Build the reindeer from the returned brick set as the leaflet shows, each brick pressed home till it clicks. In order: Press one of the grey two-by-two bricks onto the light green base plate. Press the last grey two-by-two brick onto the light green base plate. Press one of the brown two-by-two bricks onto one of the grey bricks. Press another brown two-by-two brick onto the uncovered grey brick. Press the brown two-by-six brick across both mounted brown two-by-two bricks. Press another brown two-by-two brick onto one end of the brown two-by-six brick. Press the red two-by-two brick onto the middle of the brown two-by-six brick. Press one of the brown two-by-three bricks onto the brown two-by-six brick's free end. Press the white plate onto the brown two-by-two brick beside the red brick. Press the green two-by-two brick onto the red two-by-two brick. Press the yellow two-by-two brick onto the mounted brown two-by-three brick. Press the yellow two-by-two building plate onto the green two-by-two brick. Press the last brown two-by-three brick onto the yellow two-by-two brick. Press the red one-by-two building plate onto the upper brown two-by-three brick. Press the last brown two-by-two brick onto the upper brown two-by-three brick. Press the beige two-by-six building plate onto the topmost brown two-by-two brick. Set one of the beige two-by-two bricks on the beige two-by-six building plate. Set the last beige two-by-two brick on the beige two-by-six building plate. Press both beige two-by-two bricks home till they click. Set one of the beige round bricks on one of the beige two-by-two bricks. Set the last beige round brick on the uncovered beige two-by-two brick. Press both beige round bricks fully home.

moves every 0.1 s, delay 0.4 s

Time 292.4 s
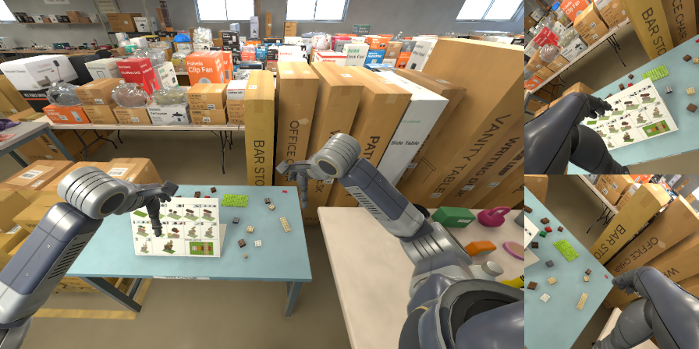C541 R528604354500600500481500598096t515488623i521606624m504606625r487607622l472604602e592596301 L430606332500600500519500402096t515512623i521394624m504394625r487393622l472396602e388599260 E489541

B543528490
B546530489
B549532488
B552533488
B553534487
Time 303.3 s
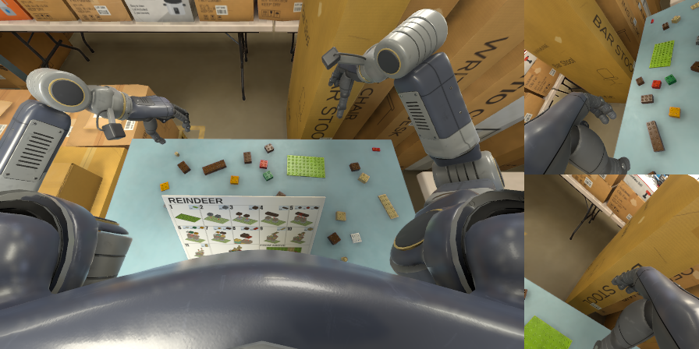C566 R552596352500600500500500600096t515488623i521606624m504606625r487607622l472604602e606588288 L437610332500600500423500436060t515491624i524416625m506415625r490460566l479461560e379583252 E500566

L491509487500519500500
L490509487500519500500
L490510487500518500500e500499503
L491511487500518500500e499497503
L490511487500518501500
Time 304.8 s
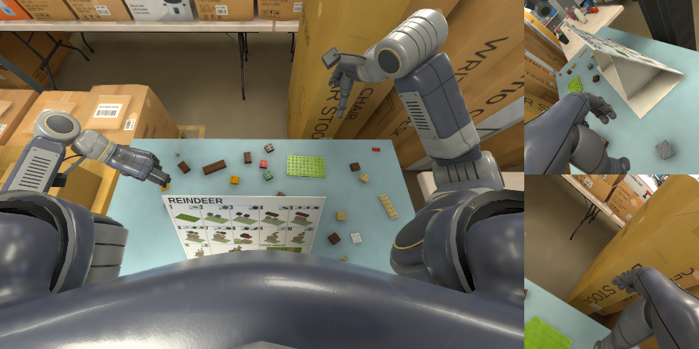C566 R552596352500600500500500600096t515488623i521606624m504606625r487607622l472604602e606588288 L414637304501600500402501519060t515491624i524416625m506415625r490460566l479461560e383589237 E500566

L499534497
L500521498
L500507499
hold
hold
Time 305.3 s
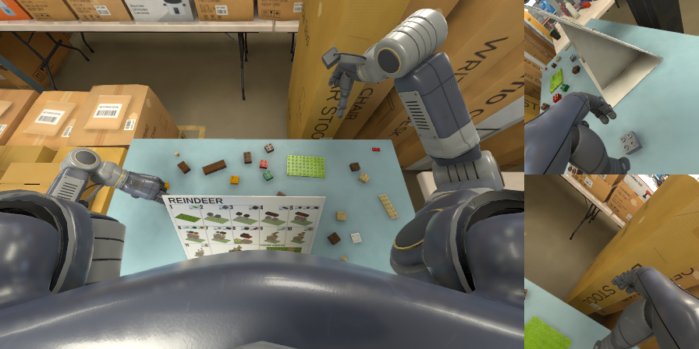C566 R552596353500600500500500600096t515488623i521606624m504606625r487607622l472604602e606588288 L408663297501600500402501519060t515491624i524416625m506415625r490460566l479461560e388596232 E500566

hold
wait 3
L503506500t500495500i500505500m500505500
L506514501500499501500
L504516501t500495500i500505500m500505500
L502514500t500496500i500505500m500505500
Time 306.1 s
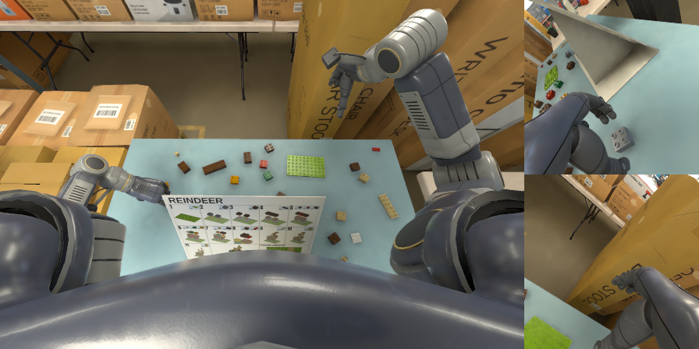C566 R552596352500600500500500600096t515488623i521606624m504606625r487607622l472604602e606588288 L408668297500600500402500519060t515491624i524416625m506415625r490460566l479461560e390598233 E500566

L501508499t500496500i500505500m500505500
Lt500496500i500505500m500505500
Lt500496500i500505500m500505500
Lt500496500i500505500m500505500
Lt500496500i500505500m500505500
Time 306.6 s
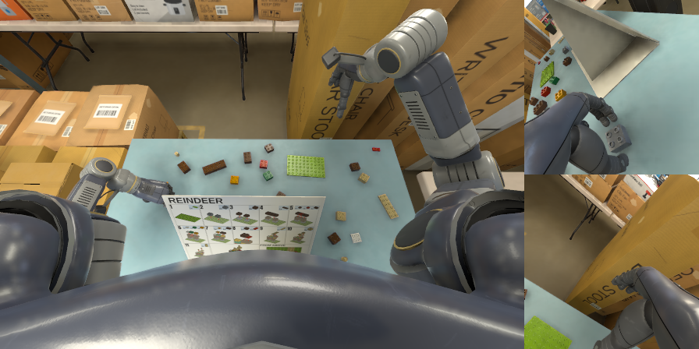C566 R552596352500600500500500600096t515488623i521606624m504606625r487607622l472604602e606588288 L409674297500600500402500518050t515486624i524421625m506420625r490460566l479461560e391601234 E500566

Lt500496500i500505500m500505500
Lt500496500i500505500m500505500
Lt500495500i500505500m500505500
Lt499500500i500505500m500505500
Lt501488498i499505499m500505498r500500499l500500499
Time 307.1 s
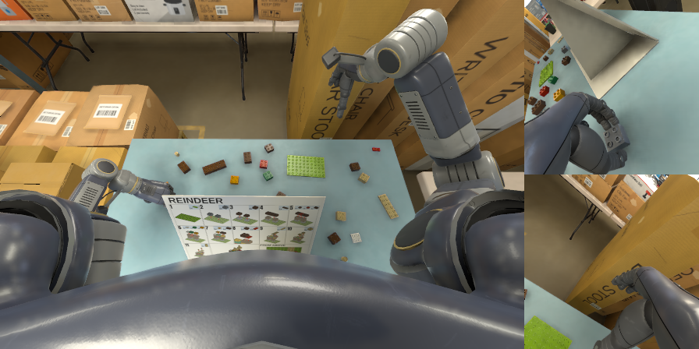C566 R552596352500600500500500600096t515488623i521606624m504606625r487607622l472604602e606588288 L410675297500600500402500518035t515479624i524430625m506429625r490460566l479461560e392601234 E500566

Lt502475493i498510497m500510496r500500497l500500497
Lt504465487i498514494m499513493l501500497
Lt503467488r500500497
Lt503467488i498518494m499517493r500500497l501499498
L500498499l501499498
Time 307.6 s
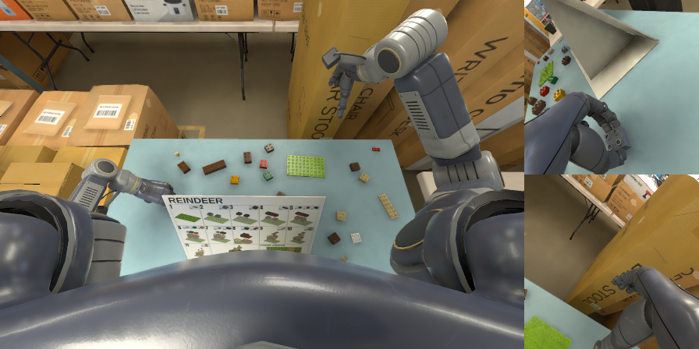C566 R552596352500600500500500600096t515488623i521606624m504606625r487607622l472604602e606588288 L410675297500600500402500518028t515478625i524435626m506435626r490460566l478461559e392601234 E500566

L500490499r500500497l500500498
L501479500r500500497l500500498
L507470505e492490500
L516466511r500499497l500499498e491491506
L527471520500499500500e495497515
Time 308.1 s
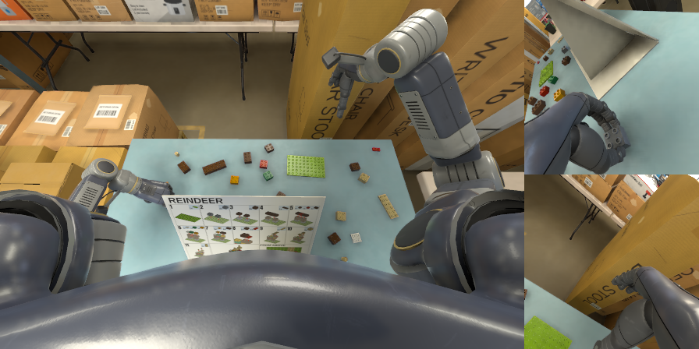C566 R552596352500600500500500600096t515488623i521606624m504606625r487607622l472604602e606588288 L410675297500600500402500518026t515475624i524435625m506434625r490460561l479460555e392601234 E500566

L537479527e498503525
L541487530500499499500r500499499l500499498e501505532
L542492531500499499500e503506535
L542495530500499500500e505506537
L543496530501498500500r499499499e508505538
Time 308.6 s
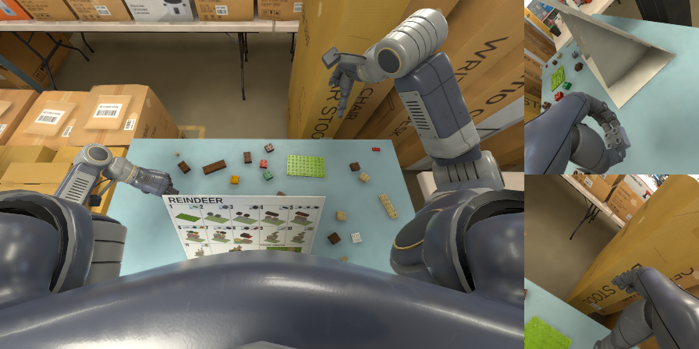C566 R552596353500600500500500600096t515488623i521606624m504606625r487607622l472604602e606588288 L416660303499600500402499517026t515475624i524435625m507434625r490459558l478459552e389598237 E500566

L544496529e510504538
L545497527500499500500e513503539
L546498525500499500500e515502539
L546498524e517500537
L547498522501499499500e519499536
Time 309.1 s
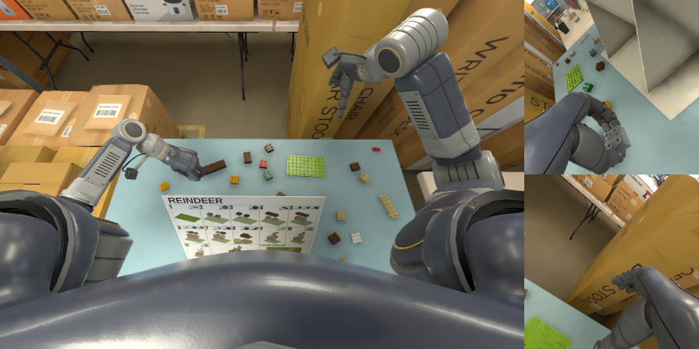C566 R552596352500600500500500600096t515488623i521606624m504606625r487607622l472604602e606588288 L440655320500600499401500515026t515475624i524435625m507434625r490458556l478458551e390600256 E500566

L548498520501498499500
L549498518
L550499515501499500500
L551500512501499500500e528496531
L551500510501499500500e529494529
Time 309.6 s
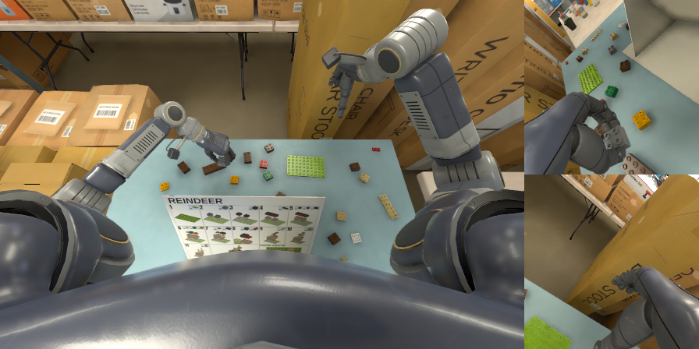C566 R552596352500600500500500600096t515488623i521606624m504606625r487607622l472604602e605588287 L465655335500600499401500514026t515475624i524435625m507434625r490458556l478458551e399601278 E500566

L551500507501498500500e532495525
L551501504e534496522
L551502500501499499500e535497520
L552503498e536497517
L551503495501499499500e538496514
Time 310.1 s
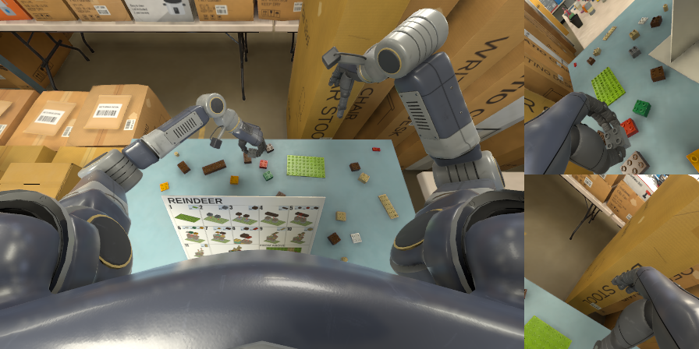C566 R552596352500600500500500600096t515488623i521606624m504606625r487607622l472604602e605588287 L494654343500600499401500512026t515475624i524435625m507434625r490458556l478458551e414599295 E500566

L551504492e539496511
L550507491501498500500e541497508
L548511490e542498504
L542517491500499499500e541500499
L534523492500499499500e538502495
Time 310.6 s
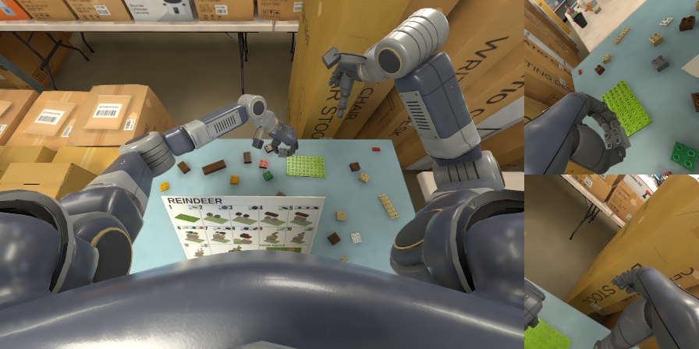C566 R552596352500600500500500600096t515488623i521606624m504606625r487607622l472604602e605588287 L523656343500600499400500509026t515475624i524435625m507434625r490458556l478458551e434597306 E500566

L520525495
L508522497
L501512498
L499503499
hold
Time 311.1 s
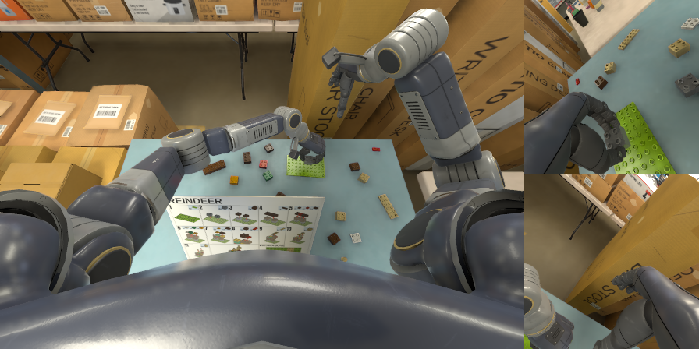C566 R552596352500600500500500600096t515488623i521606624m504606625r487607622l472604602e605588287 L548664339500600498400500507026t515475624i524435625m507434625r490458556l478458551e457596307 E500566

hold
hold
hold
L498499499
hold
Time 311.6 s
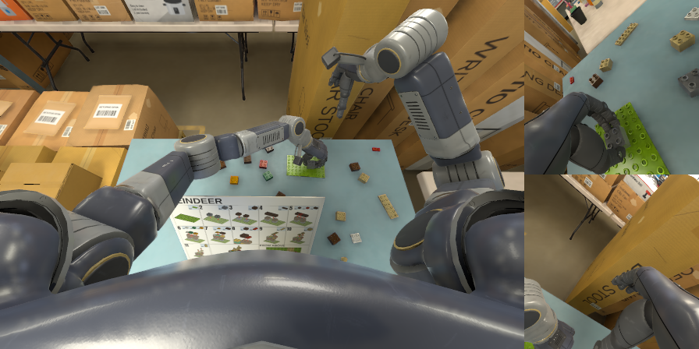C566 R552596352500600500500500600096t515488623i521606624m504606625r487607622l472604602e605588287 L551670338500600499400500507026t515475624i524435625m507434625r490458556l478458551e462598305 E500566

L498499499
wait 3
L500501500501499500500
L500502501501498500500
L499502500
L499501499
L499502499
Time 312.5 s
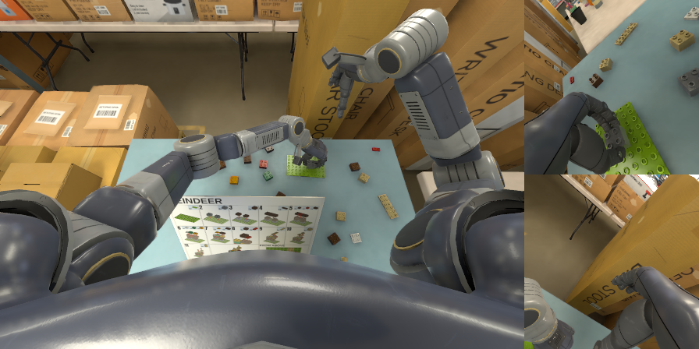C566 R552596352500600500500500600096t515488623i521606624m504606625r487607622l472604602e605588287 L551670338500600499400500507026t515475624i524435625m507434625r490458556l478458551e461598305 E500566

L499502499
L499502499
L498501498
L498501498
hold
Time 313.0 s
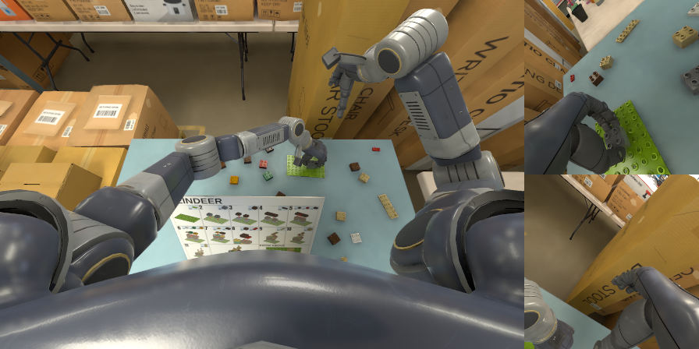C566 R552596352500600500500500600096t515488623i521606624m504606625r487607622l472604602e605588287 L551672339500600500400500505026t515475624i524435625m507434625r490458556l478458551e462598305 E500566

hold
L498503499
L498506498
L498507498
L497507497
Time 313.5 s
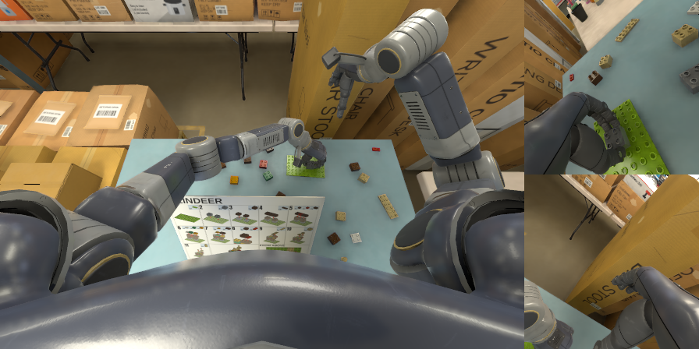C566 R552596352500600500500500600096t515488623i521606624m504606625r487607622l472604602e605588288 L551673339500600500400500505026t515475624i524435625m507434625r490458556l478458551e462598305 E500566

L496509496t504466487m499516493r500499500
L496511496
hold
hold
L497508497
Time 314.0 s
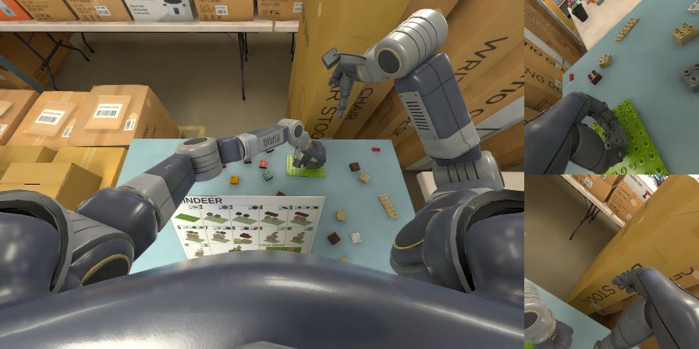C566 R552596352500600500500500600096t515488623i521606624m504606625r487607622l472604602e605588288 L551674339501600500400501505025t515475624i524435625m507434625r490458556l478458551e463599304 E500566

L497506497
hold
L497506497
hold
hold
L498503498t501482495i499509497m499508497
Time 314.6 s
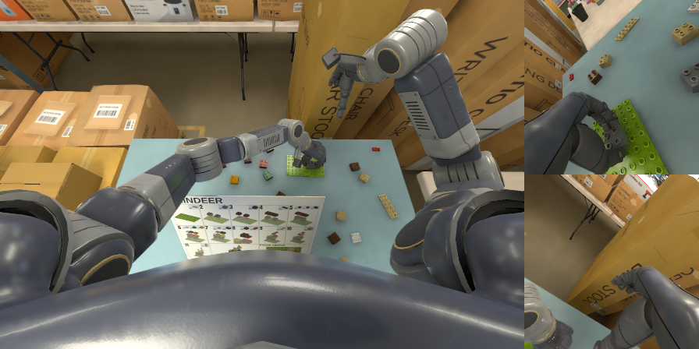C566 R552596353500600500500500600096t515488623i521606624m504606625r487607622l472604602e605588288 L551674339501600500400501505025t515475624i524435625m506435625r490457556l478458551e463599304 E500566

L499500499500499500500t500499500i500501500m500501500
L499499499t500501500i500499500m500499500
L499498499t500502500i500497500m500497500
L499491498t500503500i500496500m500496500
L498483499t500506500i500491500m500492500r500501502l500501501
L496481501500501500500t500513500i500485500m500485500r500500504l501502505
L496484500500502501500i500486500m500486500r500501504l500501504e496492507
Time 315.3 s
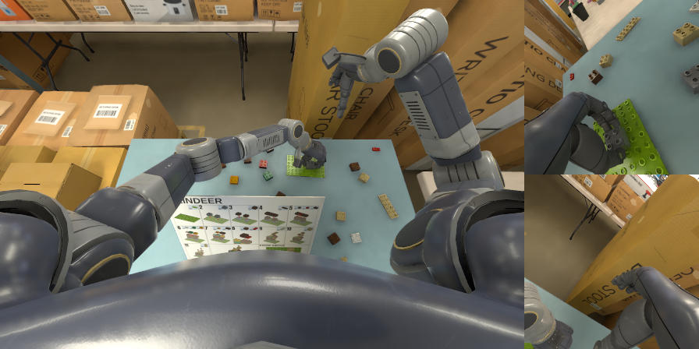C566 R552596352500600500500500600096t515488623i521606624m504606625r487607622l472604602e605588288 L551673339501600500400501504029t515477625i524434626m506433625r490457556l478458551e462599304 E500566

L497491500500502501500m500491500r500502506l501502504e498493505
Lr500502505l500501504
Lr500501504l501501504
hold
Lr500500502
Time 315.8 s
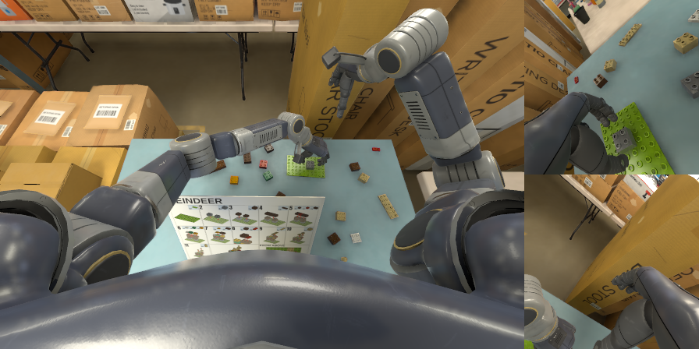C566 R552596352500600500500500600096t515488623i521606624m504606625r487607622l472604602e605588288 L550667339501600500400501505050t515486625i524421626m506421626r490458559l478460553e459597306 E500566

Re508488499 Lt500499500l500500501
Re516475497
Re518470496
Re516469496
Re514468496
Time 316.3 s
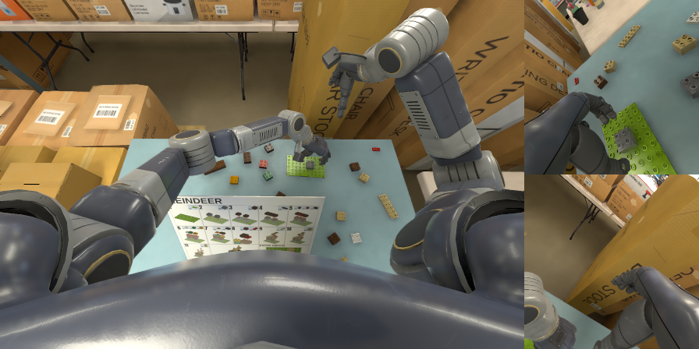C566 R552596352500600500500500600096t515488623i521606624m504606625r487607622l472604602e605588288 L550666339500600500400500506061t515492624i524416626m506416625r490459565l479461559e459596307 E500566

Re512469496
hold
hold
hold
hold
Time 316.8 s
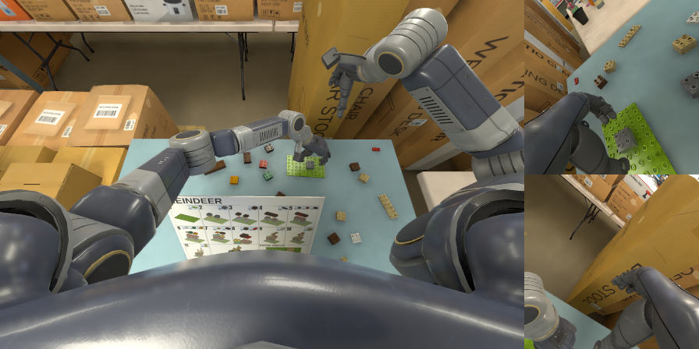C566 R552596352500600500500500600096t515488623i521606624m504606625r487607622l472604602e614572285 L550666339500600500400500506060t515491624i524416626m506416625r490460566l478461559e459596307 E500566

hold
Ri501500500r500489501l500498501
Ri502500500m501500500r500458494l502476507
Rm502500500r502437467l506446496
Ri502500500m502500500r503449447l507439468
Rr502476456l504462454
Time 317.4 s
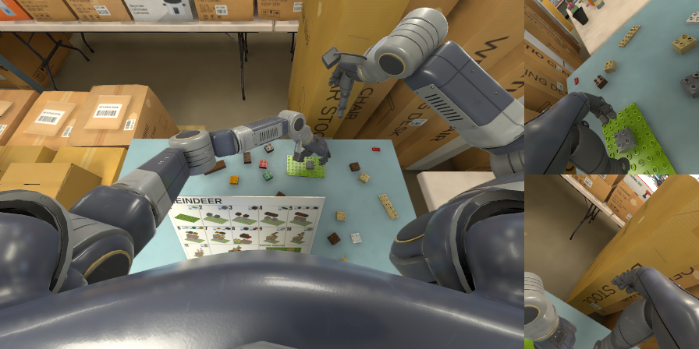C566 R552596352500600500500500600096t515488623i521606624m504606625r487606622l472604602e615568285 L550666339500600500400500506060t515491624i524416626m506416625r490460566l478461559e459596307 E500566

Rr501496479l502488463
Rl500500483
Rt500501500i500499500m500499500r500501495l501500494
R499502495500498500500t500509501i500488501m500491500 L493498499500499500500
R499506490500495500500t500511501i500485501m500488500 L485496499500496500500
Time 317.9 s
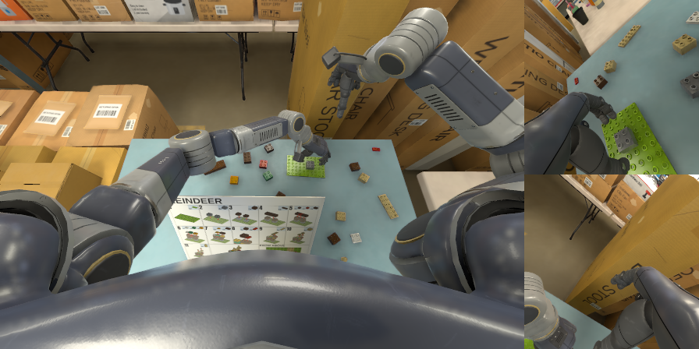C566 R552596352500600500500500600096t515488623i524605624m506606625r490540572l478538570e615568285 L550666339500600500400500506060t515491624i524416626m506416625r490460566l478461559e459596307 E500566

R499510484500492500500t500515501i500487500m500488500r500500499e507507484 L475494500500493500500
R498514477500489500500t500513500i500490500m500488500e509510477 L466492501501491500500
R499519472500486500500t500506500i500495500m500490500 L459490501500490499500
R499522470500484500500t500505500i500496500m500495500 L454490500500488499500
R499524469500483500500t500503500i500499500m501500500 L451490501500487500500e454505486
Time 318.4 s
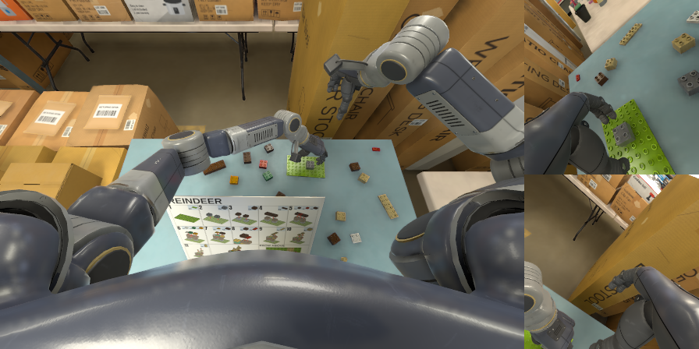C566 R552598349500600500495500600082t515497624i524592625m506597625r490540566l479539559e616569283 L546665339500600500400500502060t515491624i524416626m506416625r490460566l478461559e455597307 E500566

R500524469500483500500t500509500i500497500m500499500r500500499l500501499 L451490501499488501500e457502484
R500524470500483500500t500501500i500499500m500499500r500499500l500501500 L451491501499488501500e461504480
R499525470500483500500t500506500i500496500m500495500r500500499 L451492502500487500500e463505476
R499526470500483500500t500497500i500501500m500498500r500500501l500500501 L450492502500487500500
R499526471500483500500e499502466 L450493501499488501500
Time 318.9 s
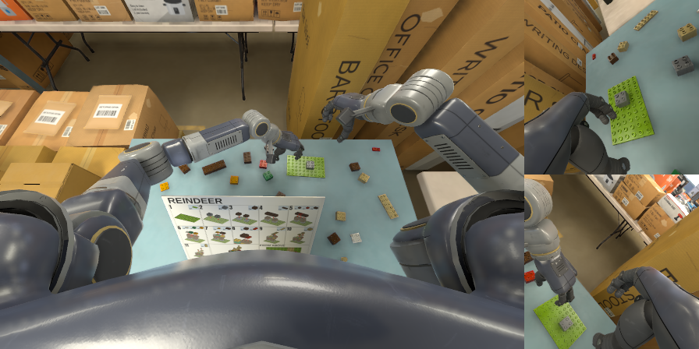C566 R552610334500600500466500594063t515508624i524585625m506587625r490540566l479539559e621578265 L522660341501600501402501480060t515491624i524416626m506416625r490460566l478461559e430601302 E500566

R499527472500483500500m500501500 L450494502499488501500
R501527473500483500500 L450495502500487500500
R501528474500483500500 L451495502500487500500e477500470
R500529474500483499500r500500499e500492484 L451496502500488501500e479497472
R500532478500483499500e506484496 L450497502500488501500e482497472
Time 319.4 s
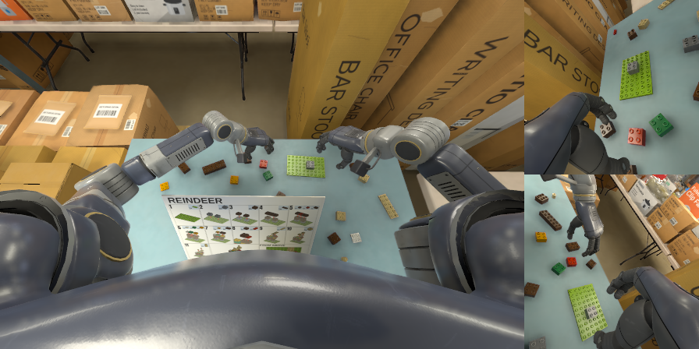C566 R552625318500600500438500578059t515510624i524584625m506584625r490540567l479539560e621583243 L495655342500600500410501457060t515491624i524416626m506416625r490460566l478461559e410603287 E500566

R501534482500483500500e506488504 L451497502499487500500e485498471
R501536487500483500500 L451498502499487500500e488498473
R500537490500483500500 L451499502500488500500e489497474
R499536493500483500500 L454499501500489500500
R500533495500484500500 L459498501500489501500
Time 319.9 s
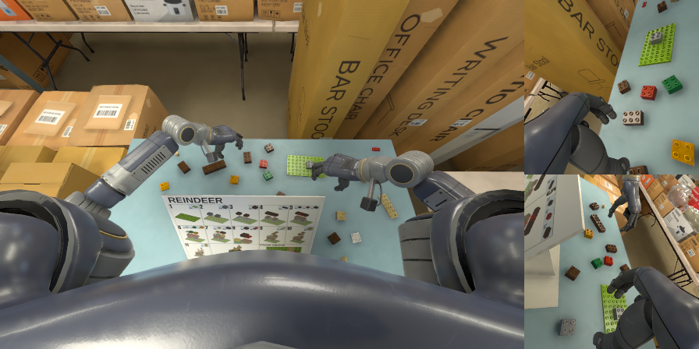C566 R553642306500600500416500554060t515509624i524584625m506584625r490540566l479539560e622579233 L467653344500600501423501436060t515491624i524416626m506416625r490460566l478461559e397604270 E500566

R500529496500486500500 L467499501500491501500
R500526498500489500500 L476499501500494500500
R500517499500493500500 L486499500500497500500
R500506499500497500500
hold
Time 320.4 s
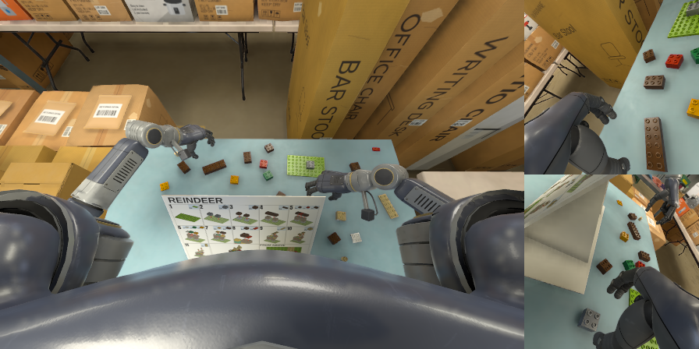C566 R553660302500600500404500528061t515509624i524584625m506584625r490540566l479539560e621583238 L444653345501600501438501422060t515491624i524416626m506416625r490460566l478461559e392603256 E500566

hold
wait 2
L501500499
hold
L501500499
hold
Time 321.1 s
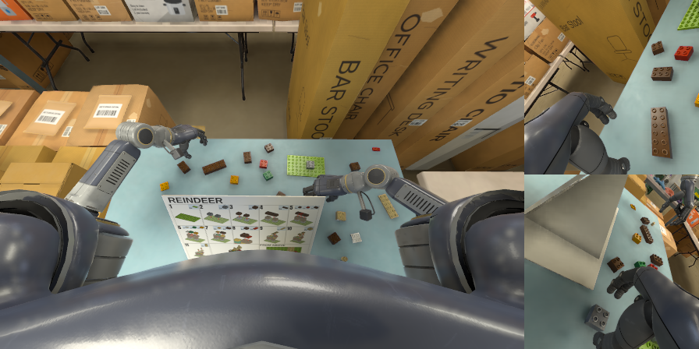C566 R553668301500600500401500517061t515509624i524584625m506584625r490540566l479539560e620587242 L437653345501600500443501418060t515491624i524416626m506416625r490460566l478461559e391602253 E500566

hold
R501501499t500501500i500499500m500499500
R502508499t500505500i500495500m500495500
R502515499501500500500
R501516499t500505500i500495500m500495500
R500514499t500504500i500495500m500495500
R500508499t500504500i500495500m500495500
Rt500504500i500495500m500495500
